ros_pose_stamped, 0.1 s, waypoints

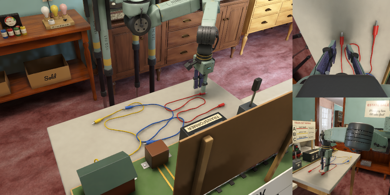R 579 153 48, 0 5 -100, 100 -8 0, 30. Base. Camera 1258 -431 650, -72 33 -61, 42 91 -1
pose: {position: {x: 0.5785, y: 0.1526, z: 0.0480}, orientation: {x: -0.736, y: -0.676, z: -0.019, w: 0.019}}
gripper: {position: 0.0300}
base: {forward: 0.0000, left: 0.0000, turn_left: 0.000}

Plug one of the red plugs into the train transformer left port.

pose: {position: {x: 0.5784, y: 0.1525, z: 0.0185}, orientation: {x: -0.736, y: -0.677, z: -0.010, w: 0.009}}
gripper: {position: 0.0230}
base: {forward: -0.0003, left: 0.0005, turn_left: 0.000}
